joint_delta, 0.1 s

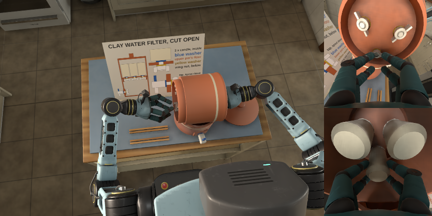R joints 14 45 -28 103 119 -64 16, 415 -77 1030, -3 97 -25, 100 0 -10, 35, tips 18 -25 130, 19 25 131, -19 24 130, -19 -24 130. L joints 6 22 -6 109 91 -88 43, 409 76 1039, -3 -93 -35, -95 -8 30, 13, tips 19 15 131, 19 -15 131, -19 -15 131, -19 15 131. Torso joints 793. Base. Camera 110 136 1941, 32 -4 -95, -13 -99 0

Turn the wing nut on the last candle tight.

R500500500500501500499485t499524491i505464482m505466484r505534484 L459444533422592521586499t500499500i500499501m500501500r500499500 B500500500
